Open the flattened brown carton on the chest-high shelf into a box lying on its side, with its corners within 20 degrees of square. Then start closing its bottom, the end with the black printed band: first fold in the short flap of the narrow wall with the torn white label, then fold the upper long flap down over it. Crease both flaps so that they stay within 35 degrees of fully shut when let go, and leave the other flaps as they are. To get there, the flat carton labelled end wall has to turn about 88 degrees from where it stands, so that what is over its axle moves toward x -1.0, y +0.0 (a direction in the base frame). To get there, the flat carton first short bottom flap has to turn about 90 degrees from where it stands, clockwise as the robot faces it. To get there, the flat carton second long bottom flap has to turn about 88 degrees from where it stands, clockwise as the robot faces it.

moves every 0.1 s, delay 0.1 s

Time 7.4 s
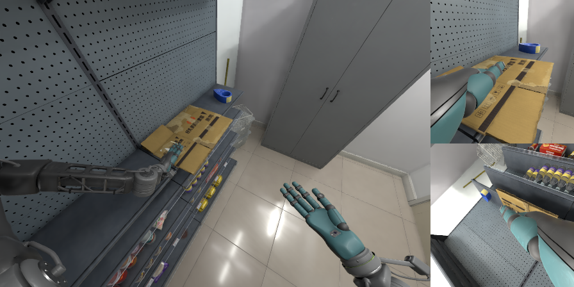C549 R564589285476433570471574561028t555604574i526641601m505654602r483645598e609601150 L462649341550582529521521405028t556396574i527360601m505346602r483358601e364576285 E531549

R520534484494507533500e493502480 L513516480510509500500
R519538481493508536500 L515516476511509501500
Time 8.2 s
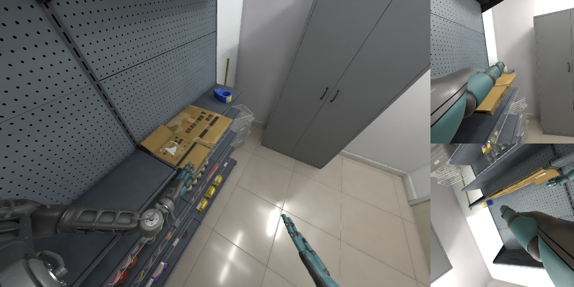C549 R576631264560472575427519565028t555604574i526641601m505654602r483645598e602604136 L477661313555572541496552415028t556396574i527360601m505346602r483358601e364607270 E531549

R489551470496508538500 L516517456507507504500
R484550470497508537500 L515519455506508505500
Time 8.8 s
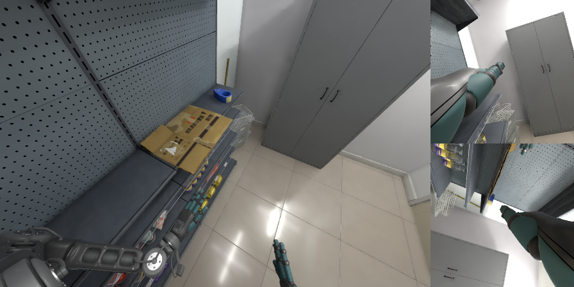C549 R566660246572525565441471576028t555604574i526641600m505654602r483645598e592612129 L485673287553574541477559423028t556396574i527360601m505346602r483358601e368622256 E531549

R472539474501508533500 L510523457504509507500
R471536475501507531500 L509523459504508507500
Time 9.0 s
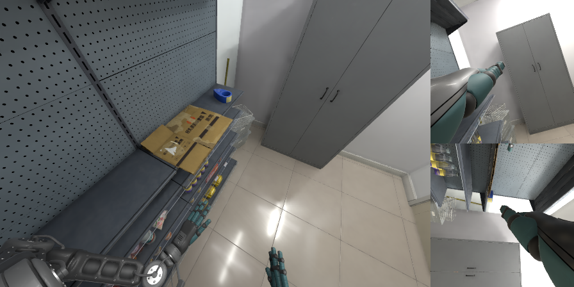C549 R560668241567541561454458578028t555604574i526641600m505654602r483645598e588616127 L487677278552576540469560426028t556396574i527360601m505346602r483358601e369626252 E531549

R471533476501507530500 L509521461504507507500
R471530478502507529500 L509520463504507507500
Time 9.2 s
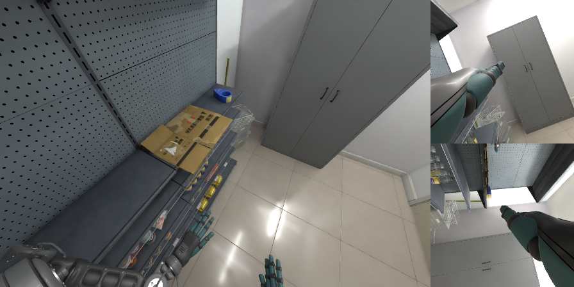C549 R553676235560555559468449580028t555604574i526641600m505654602r483645598e584618125 L489682269550577540462561430028t556396574i527360601m505346602r483358601e371628248 E531549

R471527480503507529500e485510496 L508518465504507507500
R471525481503507527500 L507517468504507506500
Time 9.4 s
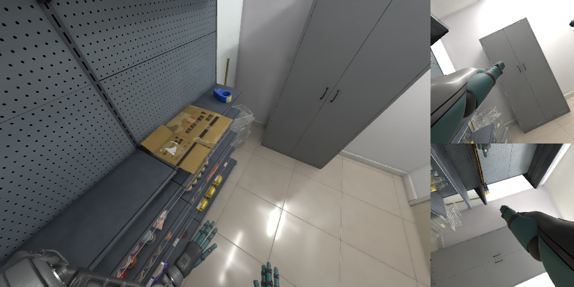C549 R545684230548567557488441580028t555604574i526641600m505654602r483645598e581620124 L491687260548578540454561435028t556396574i527360601m505346602r483358601e373631245 E531549

R473523483502506525500 L508515470504506505500
R473521483502506524500 L508513472504505505500
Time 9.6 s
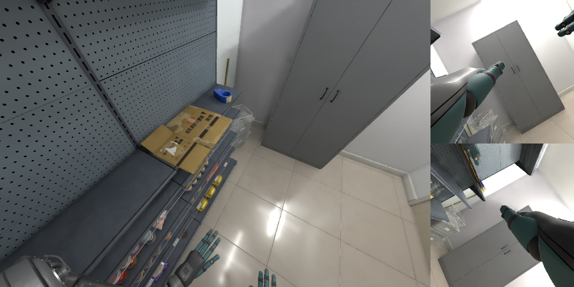C549 R541687227540572556498439579028t555604574i526641600m505654602r483645598e578622123 L492689256547579540451561438028t556396574i527360601m505346602r483358601e375633242 E531549

R475518484503506523500 L508512473504505505500
R476515485503506521500 L507510475504505504500
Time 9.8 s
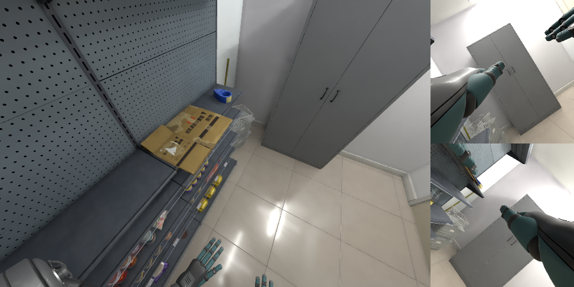C549 R535692224530577556512438578028t555604574i526641600m505654602r483645598e575624122 L494692250546579541446561442028t556396574i527360601m505346602r483358601e377635239 E531549

R480512488502505518500 L506508479504505503500
R488507493501503511500 L504504488
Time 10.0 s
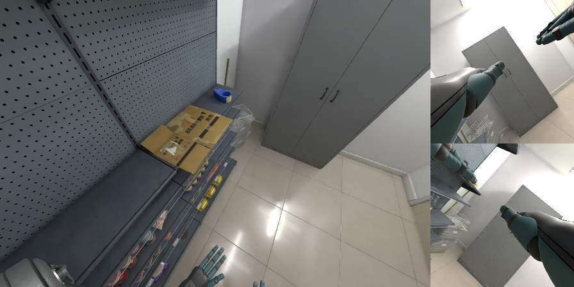C549 R530694221522579557524439576028t555604574i526641600m505654602r483645598e572625122 L495693245545579542443562446028t556396574i527360601m505346602r483358601e378636237 E531549

R496503498
hold
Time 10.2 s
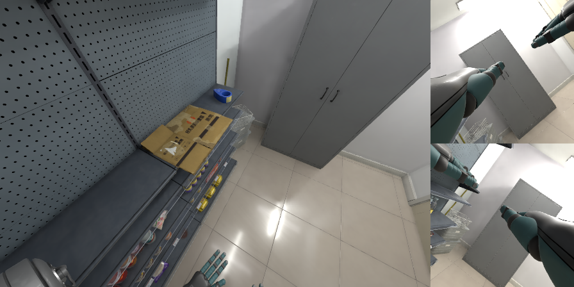C549 R529695221520580557527440575028t555604574i526641600m505654602r483645598e572625122 L496694244545579542442562447028t556396574i527360601m505346602r483358601e379636237 E531549

R500500500 L500500500
R500499500
R500495500e501495501 L500496500e501496503
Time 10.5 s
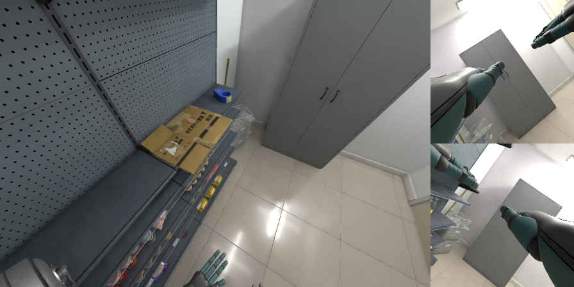C549 R529695221520580557526440575028t555604574i526641600m505654602r483645598e572625122 L496694244545579542442562447028t556396574i527360601m505346602r483358601e379636237 E531549

R500488500e501488501 L500488500e501489503
R501480500e501480500 L500480501e500481502
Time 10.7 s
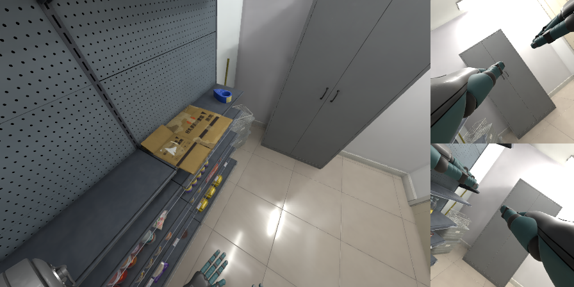C549 R529695221520580557526440575028t555604574i526641600m505654602r483645598e572624122 L496694244545579542442562447028t556396574i527360601m505346602r483358601e379636238 E531549

R500475500e501476499 L500474500e499477500
R500472500e502475499 L500472500e498476500
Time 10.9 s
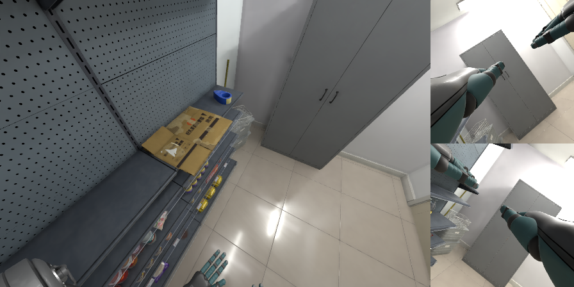C549 R529694221520580557526440575028t555604574i526641600m505654602r483645598e572624122 L496693244545579542442562446028t556396574i527360601m505346602r483358601e379635238 E531549

R500475500e501477499 L500475500e499477500
R500478500e500478500 L500479500e500479500
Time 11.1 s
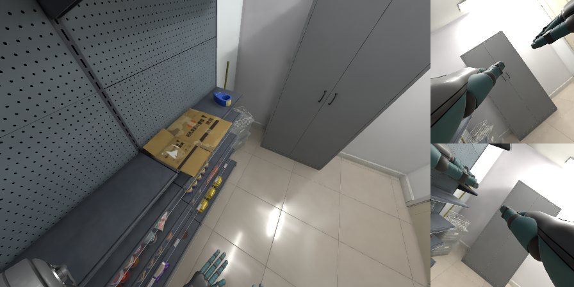C549 R529693221520580557526440575028t555604574i526641600m505654602r483645598e573623121 L496692244545579542442562446028t556396574i527360601m505346602r483358601e378635238 E531549

R500479500e500479500 L500479500e500479500
R500479500e500479500 L500479500e500479500
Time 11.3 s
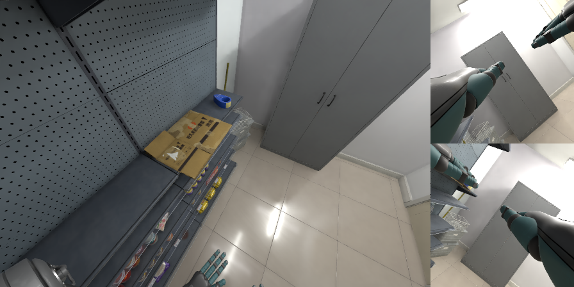C549 R529693221520580557526440575028t555604574i526641600m505654602r483645598e573623121 L496692244545579542442562446028t556396574i527360601m505346602r483358601e378635238 E531549

R500479500e500479500 L500479500e500479500
R500480500e500479500 L500480500e501479500
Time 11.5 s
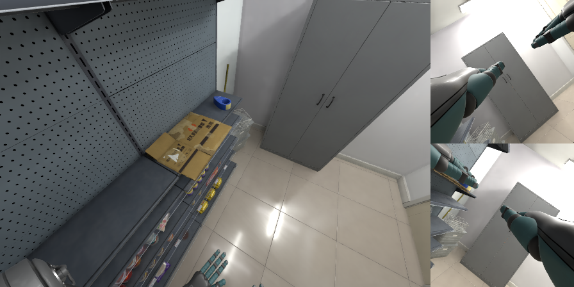C549 R529693221520580557526440575028t555604574i526641600m505654602r483645598e573623121 L496692244545579542442562446028t556396574i527360601m505346602r483358601e378635238 E531549

R500484500e498481501 L500483500e502480500
R500490500e498486501 L500490500e502486500
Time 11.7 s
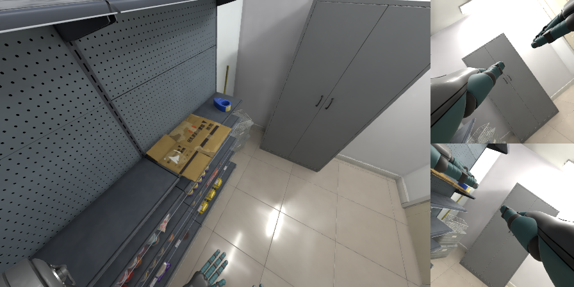C549 R529693221520580557526440575028t555604574i526641600m505654602r483645598e572624122 L496692244545579542442562446028t556396574i527360601m505346602r483358601e379635238 E531549

hold
R500500500i501502497
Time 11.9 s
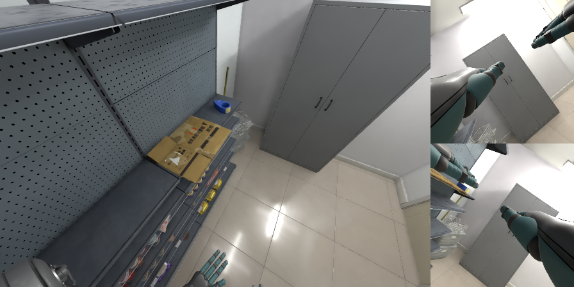C549 R529695221520580557526440575028t555604574i526641600m505654602r483645598e572625122 L495694244545579542442562446028t556396574i527360601m505346602r483358601e379637238 E531549

hold
hold
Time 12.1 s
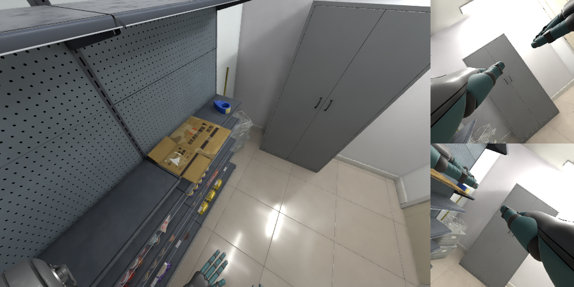C549 R529695221520580557526440575028t555604574i527641600m505654602r483645598e572625122 L496694244545579542442562446028t556396574i527360601m505346602r483358601e379636238 E531549

L500500500
B501500502
Ri500503496 B503500506
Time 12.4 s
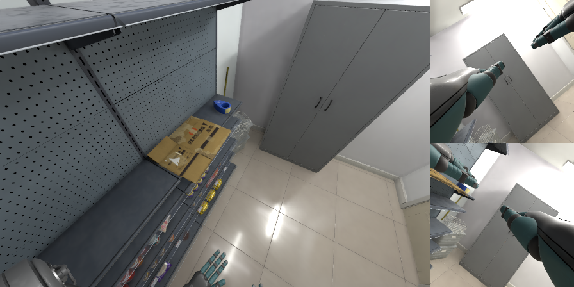C549 R529695221520580557526440575028t555604574i527641601m505654602r483645598e572625122 L495694244545579542442562446028t556396574i527360601m505346602r483358601e379636238 E531549

B507500513
B511500521
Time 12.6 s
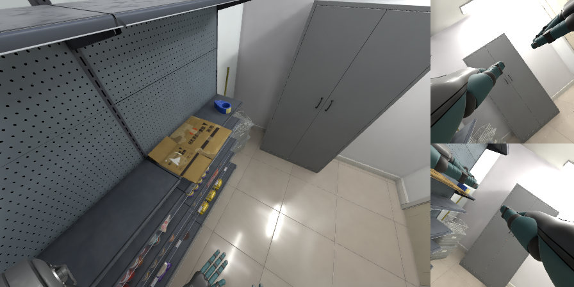C549 R529695221520580557526440575028t555604574i527641601m505654602r483645598e572625122 L495694244545579542442562446028t556396574i527360601m505346602r483358601e379636238 E531549

B515500528
B518499534
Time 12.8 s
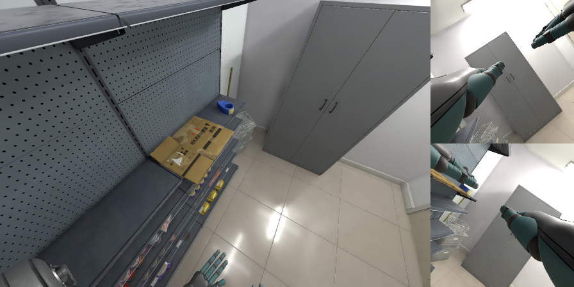C549 R529695221520580557526440575028t555604574i526641601m505654602r483645598e573625124 L496694244545579542442562446028t556396574i527360601m505346602r483358601e379637238 E531549

B522499540
B526498547
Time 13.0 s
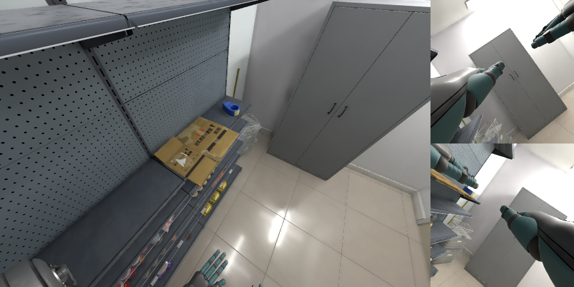C550 R529695220520580557526440575028t555604574i526641601m505654602r483645598e572625122 L496694244545579542442562446028t556396574i527360601m505346602r483358601e379636238 E531549

B530497553
B534495558
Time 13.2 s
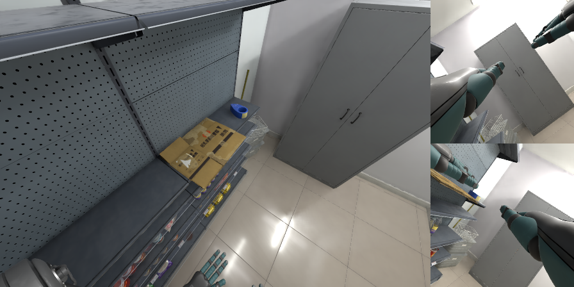C549 R529695221520580557526440575028t555604574i526641600m505654602r483645598e574625125 L495694244545579542442562446028t556396574i527360601m505346602r483358601e379636237 E531549

B538493563
B542490567
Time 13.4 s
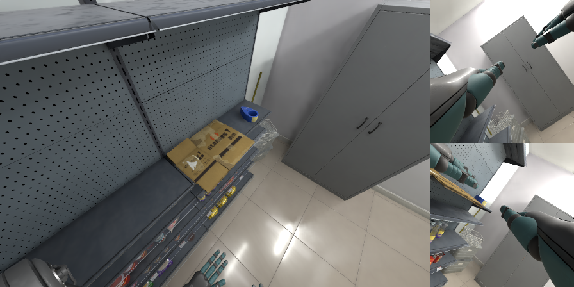C549 R529695221520580557526440575028t555604574i526641600m505654602r483645598e575625126 L495694244545579542442562446028t556396574i527360601m505346602r483358601e380636237 E531549

B546488572
B548484576
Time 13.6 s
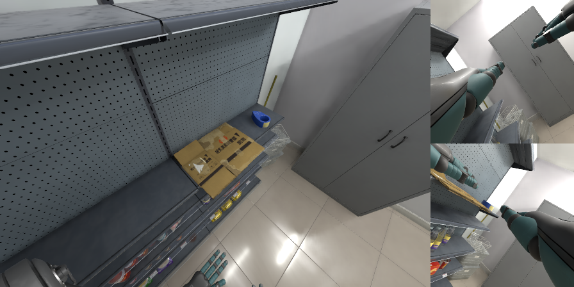C549 R529695221520580557526440575028t555604574i526641600m505654602r483645598e576625126 L495694244545579542442562446028t556396574i527360601m505346602r483358601e380636237 E531549

B550480580
B552476582
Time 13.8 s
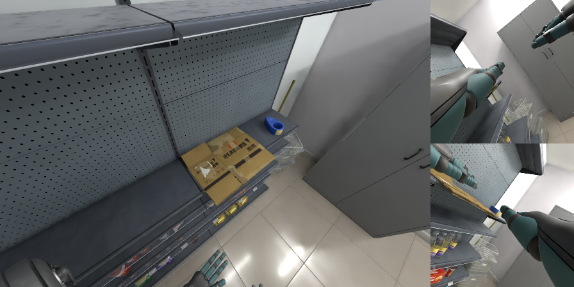C549 R529695221520580557526440575028t555604574i526641600m505654602r483645598e576625126 L495694244545579542442562447028t556396574i527360601m505346602r483358601e380636237 E531549

B553472585
B553468587
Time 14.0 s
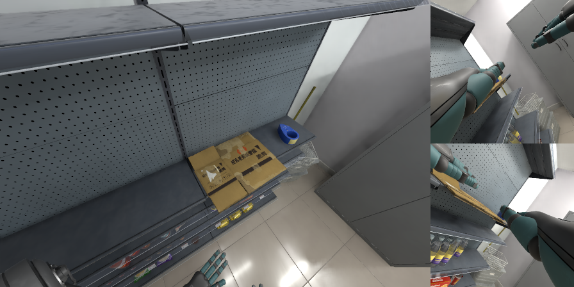C549 R529695221520580557526440575028t555604574i526641600m505654602r483645598e577625126 L495694244545579542442562446028t556396574i527360601m505346602r483358601e381636236 E531549

B552464588
B550460588
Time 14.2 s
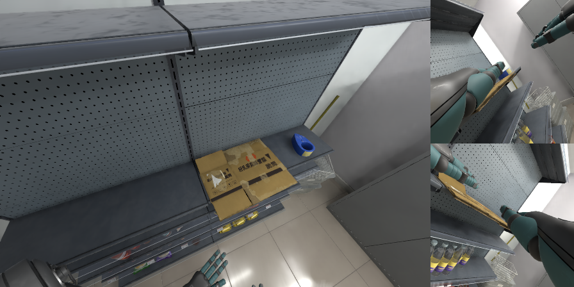C549 R529695221520580557526440575028t555604574i526641600m505654602r483645598e577625126 L495694244545579542442562446028t556396574i527360601m505346602r483358601e381636236 E531549

B547456588
B544454588
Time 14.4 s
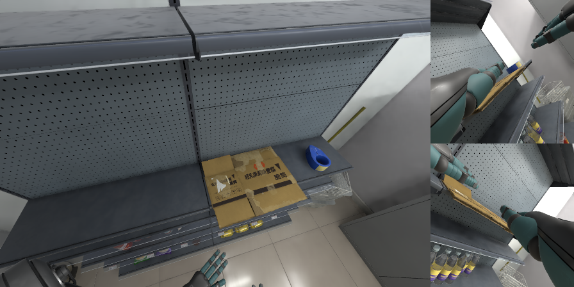C549 R529695221520580557526440575028t555604574i526641600m505654602r483645598e578625125 L496694244546579542442562446028t556396574i527360601m505346602r483358601e381636235 E531549

B541452588
B537451587
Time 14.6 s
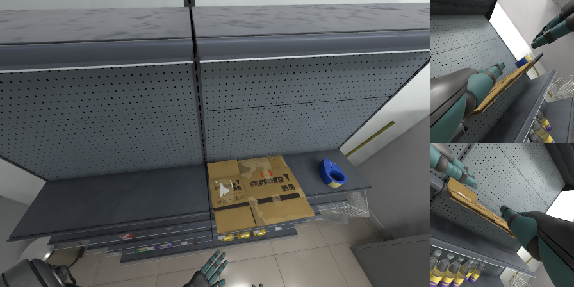C549 R529695221520580557526440575028t555604574i526641600m505654602r483645598e577625125 L496694244546579542442562446028t556396574i527360601m505346602r483358601e381636235 E531549

B532451584
B527451581
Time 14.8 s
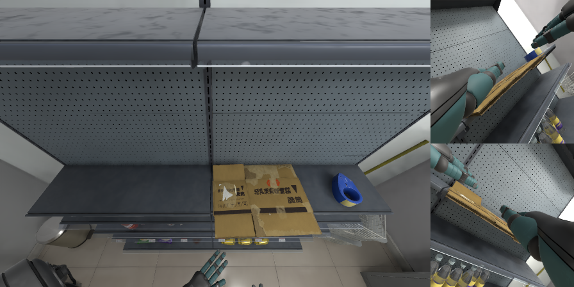C549 R529695221520580557526440575028t555604574i526641600m505654602r483645598e577625124 L496694244546579542442562446028t556396574i527360601m505346602r483358601e381636235 E531549

B523453578
B519455575
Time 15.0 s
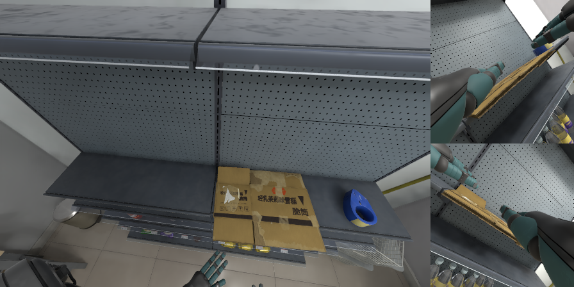C549 R529695221520580557526440575028t555604574i526641600m505654602r483645598e577625124 L496694244545579542442562446028t556396574i527360601m505346602r483358601e380636235 E531549

B515458571
B511460567
